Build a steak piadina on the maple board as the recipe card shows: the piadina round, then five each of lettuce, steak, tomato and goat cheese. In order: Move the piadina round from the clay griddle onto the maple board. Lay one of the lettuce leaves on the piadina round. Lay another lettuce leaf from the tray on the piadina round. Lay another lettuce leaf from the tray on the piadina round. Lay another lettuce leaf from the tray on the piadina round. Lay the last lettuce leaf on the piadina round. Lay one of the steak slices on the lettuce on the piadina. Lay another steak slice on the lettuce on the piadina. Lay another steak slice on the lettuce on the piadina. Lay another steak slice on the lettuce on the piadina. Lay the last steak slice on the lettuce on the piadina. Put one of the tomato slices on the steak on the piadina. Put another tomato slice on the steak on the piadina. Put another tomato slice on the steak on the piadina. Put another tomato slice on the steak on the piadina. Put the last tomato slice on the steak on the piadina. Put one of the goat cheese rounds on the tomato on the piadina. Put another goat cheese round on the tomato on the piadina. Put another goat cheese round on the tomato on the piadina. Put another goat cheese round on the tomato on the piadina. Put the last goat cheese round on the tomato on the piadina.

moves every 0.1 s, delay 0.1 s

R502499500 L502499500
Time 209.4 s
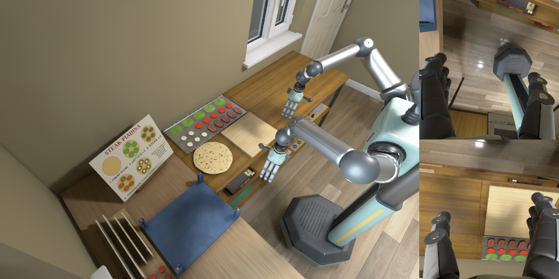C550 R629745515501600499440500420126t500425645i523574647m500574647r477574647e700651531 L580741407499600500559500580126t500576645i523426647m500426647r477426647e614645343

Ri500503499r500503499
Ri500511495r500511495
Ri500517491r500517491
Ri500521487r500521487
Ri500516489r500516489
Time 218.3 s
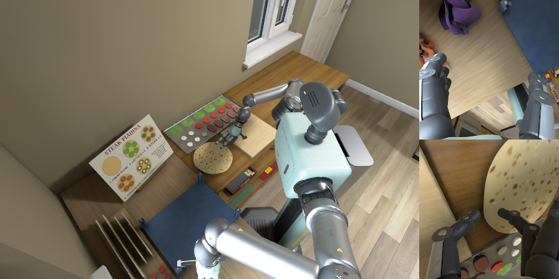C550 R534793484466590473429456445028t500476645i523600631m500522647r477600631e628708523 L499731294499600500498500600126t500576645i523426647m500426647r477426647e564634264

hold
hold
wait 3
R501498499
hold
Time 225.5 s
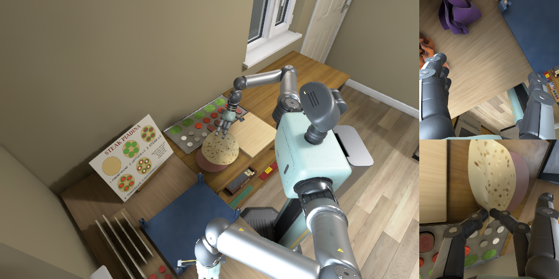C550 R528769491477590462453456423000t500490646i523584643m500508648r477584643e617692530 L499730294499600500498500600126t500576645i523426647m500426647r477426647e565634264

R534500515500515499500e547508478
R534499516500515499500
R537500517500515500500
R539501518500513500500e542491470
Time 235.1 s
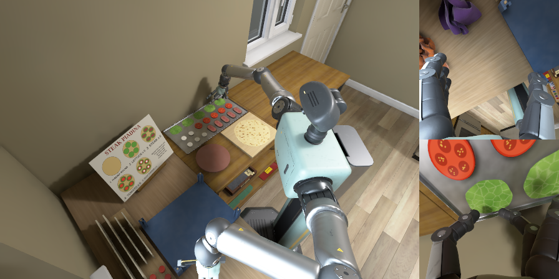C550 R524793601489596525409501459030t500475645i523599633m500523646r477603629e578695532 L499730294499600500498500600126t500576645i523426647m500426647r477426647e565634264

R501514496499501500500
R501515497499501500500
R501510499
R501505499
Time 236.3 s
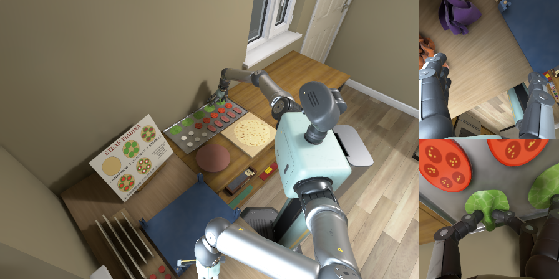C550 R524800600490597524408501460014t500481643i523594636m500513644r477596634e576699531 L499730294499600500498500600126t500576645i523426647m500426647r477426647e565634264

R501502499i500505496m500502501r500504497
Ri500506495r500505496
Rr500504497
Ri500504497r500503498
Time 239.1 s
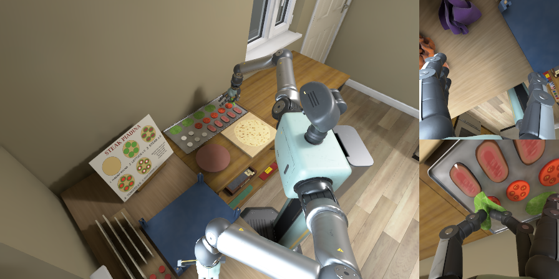C550 R546782575494598517403498476002t500488644i523592638m500508645r477587641e602665531 L499730294499600500498500600126t500576645i523426647m500426647r477426647e565634264

R537499461495508499500i500499501m500496499r500496502
R537499460495508499500t500502499i500497502m500497499r500498501
R537499460496508499500t500503499i500500499m500496499r500500499
R537499460496507499500t500502500i500502498m500498500r500503499
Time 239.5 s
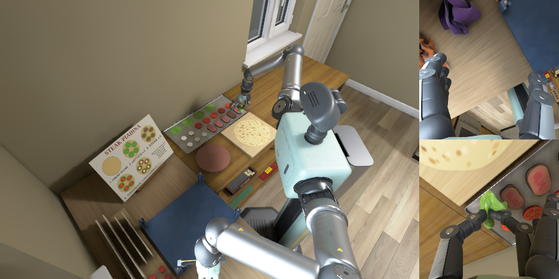C550 R563782557497599511401498489001t500489644i523590639m500508645r477582643e613656526 L499730294499600500498500600126t500576645i523426647m500426647r477426647e565634264

R536500460495508499500i500505496r500504498
R537500460495508499500i500506496m500497499r500504498e522489487
R536503461496507499500t500503499r500503498
R535509462496507499500i500506496m500496499
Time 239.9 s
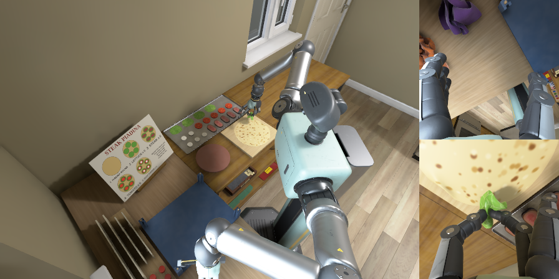C550 R579782539499600505400499501001t500489644i523588640m500508646r477585642e623650520 L499730294499600500498500600126t500576645i523426647m500426647r477426647e564634264

R530517468496507499500
R519524480498504499500
R509527490499502499500
R504522496
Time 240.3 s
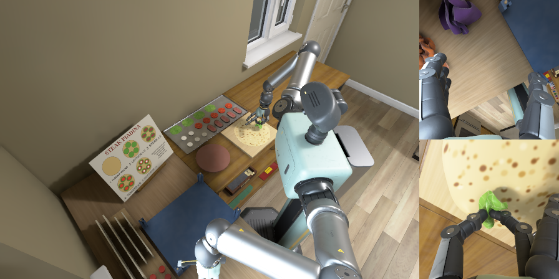C550 R591789526501600501401501510001t500489644i523594637m500508646r477588640e626650519 L499731294499600500498500600126t500576645i523426647m500426647r477426647e564634264

R502513499m500496498
R501505500
hold
Rt500503499m500495498
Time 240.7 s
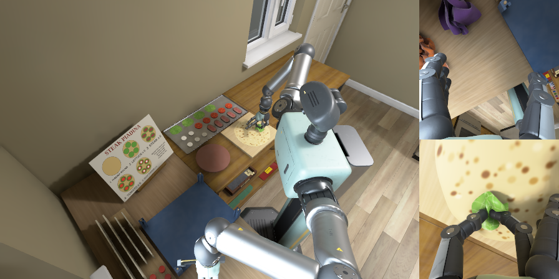C550 R591795525501600500401501511001t500489644i523594636m500508646r477588640e623655522 L499730294499600500498500600126t500576645i523426647m500426647r477426647e564634264

R501500500m500496499
hold
hold
R501501501t500504499m500494498
Rt500505498i500499501m500493497r500498501
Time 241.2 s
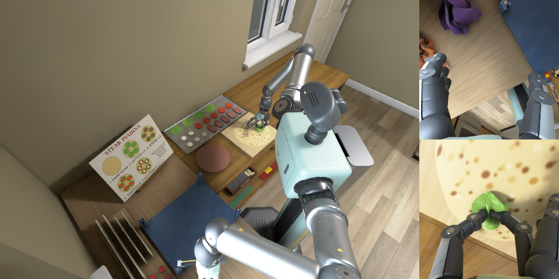C550 R591795525501600500401501511001t500489644i523594636m500508646r477588640e623655522 L499731294499600500498500600126t500576645i523426647m500426647r477426647e564634264

Ri500498502m500492497r500495503
Rt500506498i500497502m500491496r500494503
Rt500507497i500496502m500490495r500494503
R501500500m500489495r500495502
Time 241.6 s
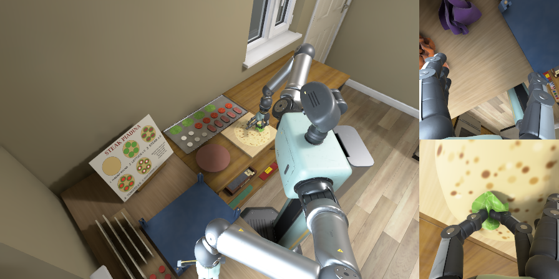C550 R591795525501600500401501511000t500489644i523591638m500507646r477584642e623655522 L499731294499600500498500600126t500576645i523426647m500426647r477426647e564634264

Rr500496502
Ri500503498
Ri500504498
hold
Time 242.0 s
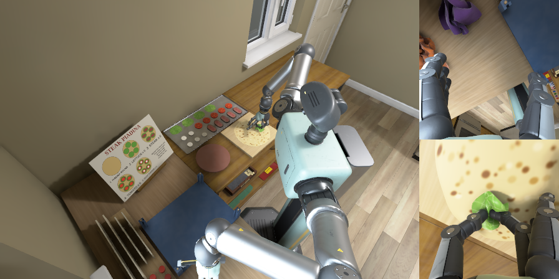C550 R592795525501600500401501511000t500490644i523585643m500507645r477579645e623655522 L499731294499600500498500600126t500576645i523426647m500426647r477426647e564634264

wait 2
Ri500499500
hold
R501500500500499500500t500506498i500501499m500491496r500502499
R501501500500498500500t500498499i500508495m500501499r500512494
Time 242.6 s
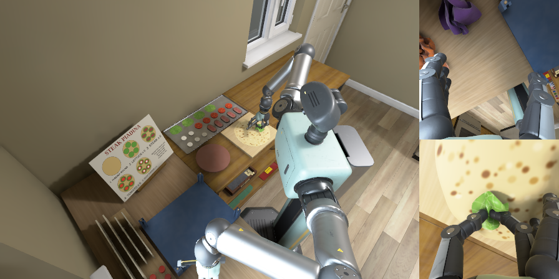C550 R592795525501600500401501511000t500490644i523587641m500507646r477578645e623655522 L499731294499600500498500600126t500576645i523426647m500426647r477426647e564634264

R501501500500497501500t500489501i500513491m500511501r500519488
R501501501500496501500t500486501m500515501r500518488
R501500500500496500500t500486501i500506495m500515501r500513491
R501500500500496500500t500487501i500504496m500513501r500508494
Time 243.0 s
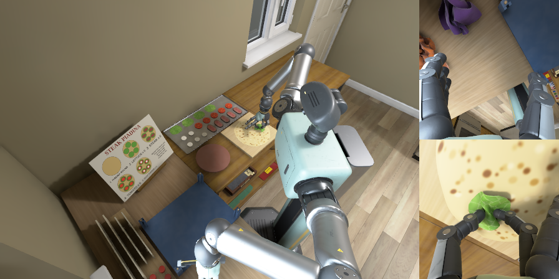C550 R591795525501600500400501506016t500482644i523599633m500517646r477596634e623655522 L499731294499600500498500600126t500576645i523426647m500426647r477426647e564634264

R501500500500496500500t500490501i500504497m500509501r500504496
R502500500500497500500t500492501m500507501
R501499499500497500500t500497500m500503500r500501499
R501498499500496500500t500501500i500500499m500499500r500500501
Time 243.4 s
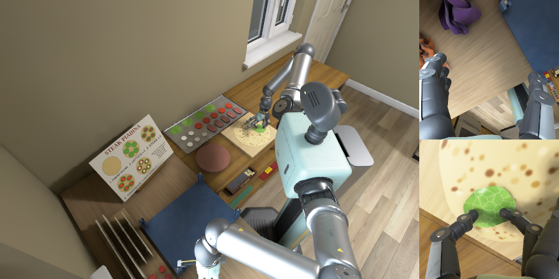C550 R592795525501600500400501501035t500473645i523601630m500525646r477602629e623655522 L499731294499600500498500600126t500576645i523426647m500426647r477426647e564634264

R501497500500496500500t500503500i500498501
R501494500500497500500i500498502m500497500r500497503
R500489500500498500500
R498483501i500502498m500500501r500501499
